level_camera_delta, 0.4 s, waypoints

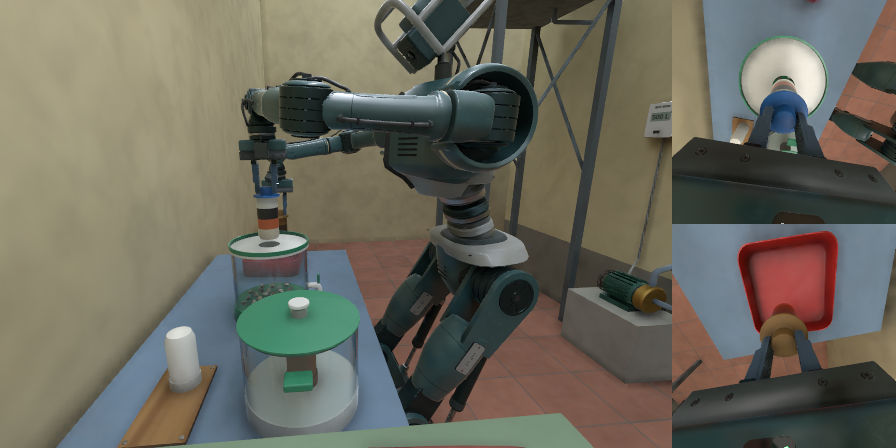R -217 234 1192, 1 100 0, -100 1 -9, 31. L -180 102 826, 0 100 -1, 100 0 8, 31. Base. Camera 441, 0 23 97, 100 2 0

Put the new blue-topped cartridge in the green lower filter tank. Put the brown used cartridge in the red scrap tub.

R501539500500500500469 L501535500500500500469
